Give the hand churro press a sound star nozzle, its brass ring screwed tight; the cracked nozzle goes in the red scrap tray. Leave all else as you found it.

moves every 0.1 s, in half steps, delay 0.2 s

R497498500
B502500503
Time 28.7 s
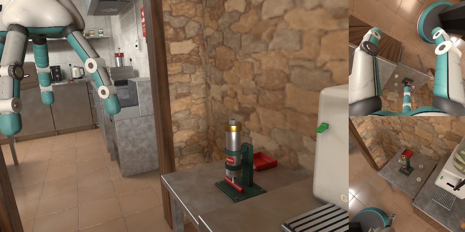C514 R456513331500600500504500600158t500410647i585472647m553573647r447573647l415472647e388388374

B507499509
B514497518
B521496527
B528496536
B534495543
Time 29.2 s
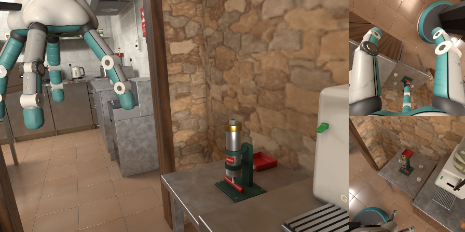C514 R462513334500600500500500600158t500410647i585472647m553573647r447573647l415472647e392388375

B539494550
B543494556
B546494561
B549494564
B551494566
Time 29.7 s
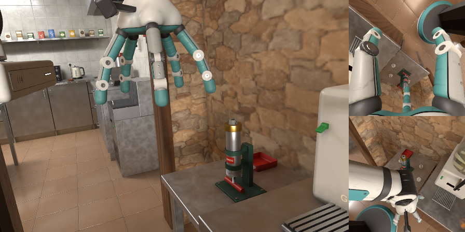C514 R492513354500600500481500598158t500410647i585472647m553573647r447573647l415472647e414388380

B552493568
B552493568
B551494566
B549494564
B546494560
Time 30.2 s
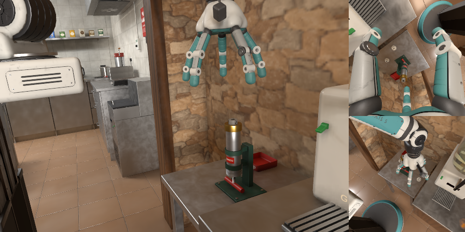C514 R526513389500600500457500590158t500410647i585472647m553573647r447573647l415472647e443388395

B542494555
B538495549
B532495542
B526496534
B520497526
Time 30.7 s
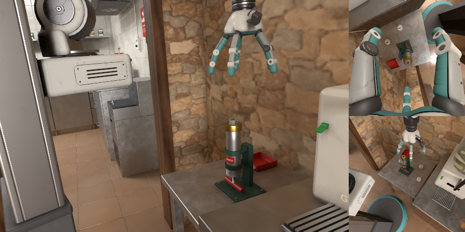C514 R546513425500600500438500579158t500410647i585472647m553573647r447573647l415472647e465388413

B513498518
B506499509
hold
hold
hold
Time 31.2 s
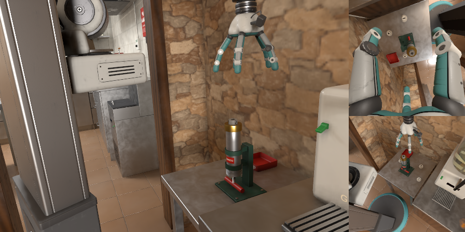C514 R551513438500600500433500574158t500410647i585472647m553573647r447573647l415472647e472388422

hold
R498504501500506500500t500501500i499500500l501500500
R495508503500514500500t500504500i496501500m498497500r502497500l504501500
R493512505500526500500t500507500i493502500m496494500r504494500l507502500
R492516506500538500500t500510500i491503500m494492500r506492500l509503500
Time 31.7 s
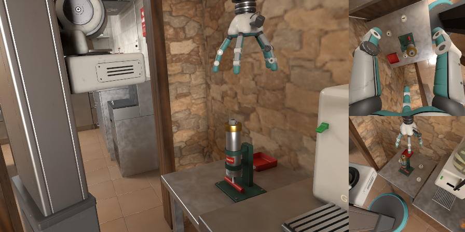C514 R551514438500600500435500576158t500411647i585472647m553573647r447573647l415472647e472388422

R490520507500552500500t500510500i490503500m494491500r506491500l510503500
R491522509500564500500t500509500i490504500m494491500r506491500l510504500
R490524510500576500500t500506500i490504500m494491500r506491500l510504500
R489528513502586499500t500505500i490504500m493491500r507491500l510504500
R488532511500592500500t500505500i490503500m493491500r507491500l510503500
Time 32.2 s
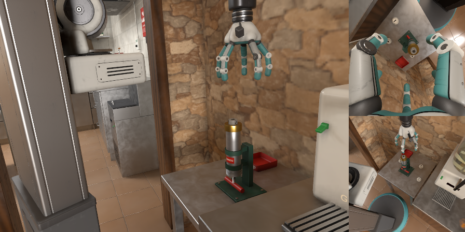C514 R549519441500600499478501598133t500425647i571477647m544560647r456560647l429477647e474389423

R488534511500594500500t500506500i490503500m493491500r507491500l510503500
R490534510500594500500t500507500i489503500m493491500r507491500l511503500
R490534510500594500500t500508500i489503500m493491500r507491500l511503500
R490534510499594498500t500509500i496501500m497496500r503496500l504501500
R490536510500594500500t500509500i496501500m497496500r503496500l504501500
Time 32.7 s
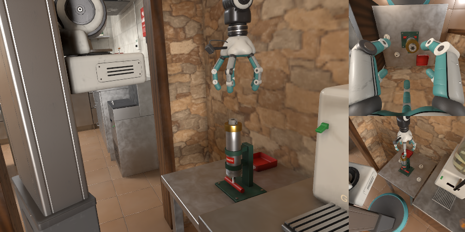C514 R546529444500600500562501579105t500434647i556482647m534547647r466547647l444482647e479391426

R491536509502592499500t500509500i497501500l503501500
R492536506502592499500t500500499i498501499l502501499
R492536506500594500500t500507498i486505497m492488497r508489497l514505497
R493536505500594500500t500502500i499501500m500499500r500499500l501501500
R495536503499594498500t500503500i497501500m499498499r501498499l503501500
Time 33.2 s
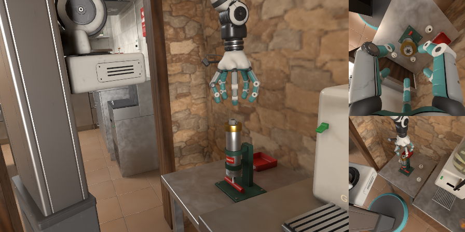C514 R544539447500600500600500500090t500444647i550484647m530542647r470542647l450484647e485395429

R494534502500594500500t500501501i505498501m504505501r496505501l495498501
R494532502502594499500
R496530501502594499500
R497530500500592500500
R500528500500592500500
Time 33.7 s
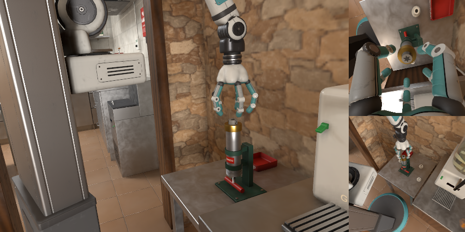C514 R543549448500600500562500421086t500448647i548484646m530541647r470541647l452484646e491400432

R497526500499594498500
R497524500499594498500
R499520498500592500500
R499518498500590500500
R499518498502582499500
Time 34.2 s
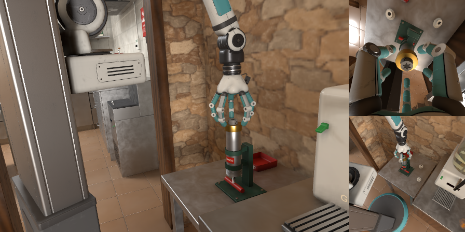C514 R543557449500600499477499403087t500448647i548484646m530541647r470542647l452484646e497404434

R499516498502572499500
R498512497500558500500
R499510498499544498500
R499510498499528498500
R499508498500516500500
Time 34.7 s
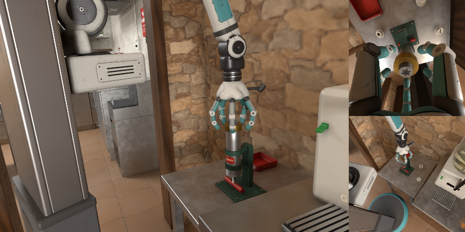C514 R543562448500600500421500439087t500448647i548484646m530541647r470542647l452484646e500408434

R499504498500508500500
hold
hold
hold
hold
R496496498
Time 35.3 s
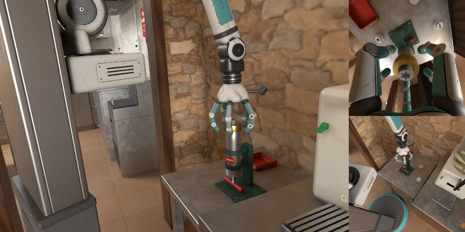C514 R543564448500600500414500448087t500448647i548484646m530541647r470542647l452484646e501409435

hold
hold
hold
R499498498500498500500t500504500i497501500m498497500r502497500l503501500
R499496498500494500500t500507500i494502500m496494500r504494500l506502500
R499494498500494500500t500510500i491503500m494492500r506492500l509503500
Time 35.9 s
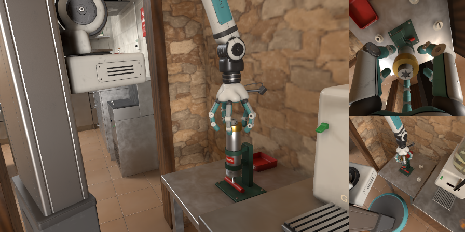C514 R542563448500600500414500448086t500448647i548484646m530541647r470542647l452484646e501409435

R499496498500494500500t500511500i489504500m493491500r507491500l511504500
R502498499500494500500t500511500i489504500m493490500r507490500l511504500
R502498499501486502500t500511500i489504500m493491500r507491500l511504500
R499498498501452502500t500503499i496501499m497497499r503497499l504501499
R496498498500418500500t500506497i494502497m496494496r505494496l508503496
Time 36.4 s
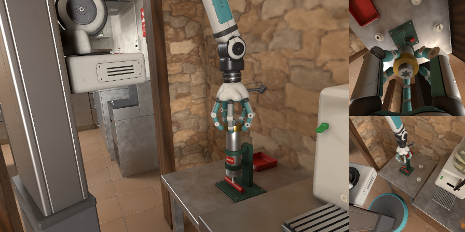C514 R543563448500600500418500443058t500463647i536489647m522530647r478530647l464488647e501408435

R496498498500402500500t500510495i489503495m493490494r508489494l514505494
R498498497500398500500m493491495
R498496497500396500500m493492496r506490496
R496496498500396500500
R495496496501398502500
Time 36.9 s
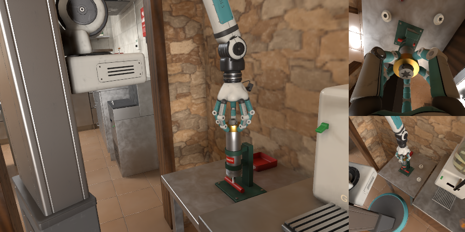C514 R543563449500600499486500401053t500464646i533489646m520527645r480528646l466488646e501408435

R495496496501398502500r505490496
R495496496500398500500
R495496496500398500500
R495496496500398500500
R495496493500396500500
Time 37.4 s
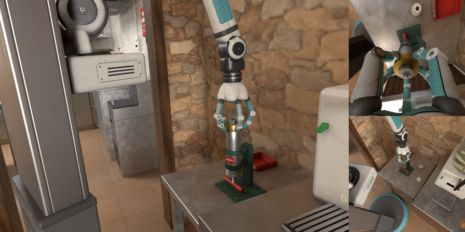C514 R543563449500600500575500433053t500464646i533489646m521527645r480528646l466489646e500408435

R495496493498396501500
R497496495498398501500
R497496495501398502500
R497496495501398502500
R497496495500398500500i488502495m492491496r504488496l512503495
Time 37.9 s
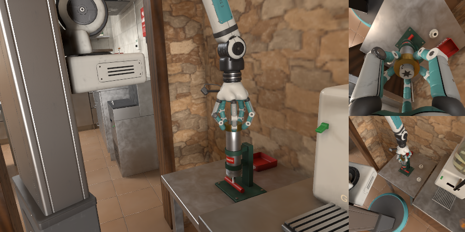C514 R543562449500600500597500526053t500465646i534490646m521527645r481529646l467489646e500408435

R497496495500398500500
R498496494498398501500
R498496494498396501500
R498496494500396500500
R498496494500398500500
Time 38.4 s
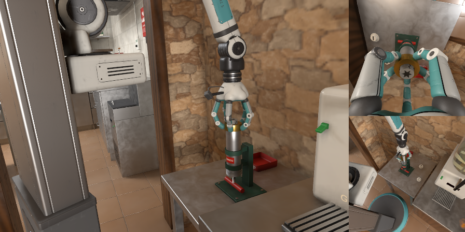C514 R543562449500600500533500595054t500466646i533491645m520528645r480529646l466489646e500408435

R498496494500398500500
R499496496500398500500
R499496496500398500500t500508497i490501497m495490496r506488495l513504495
R499496496500398500500
R499496496499398498500
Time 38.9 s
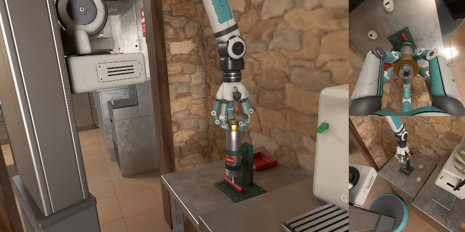C514 R543562449500600500439500580053t500465646i532491645m519528645r479529646l465489646e500408435

R499496496499396498500
R498496497500396500500i490500497l514506495
R498496497500426500500
R499496496500468500500
hold
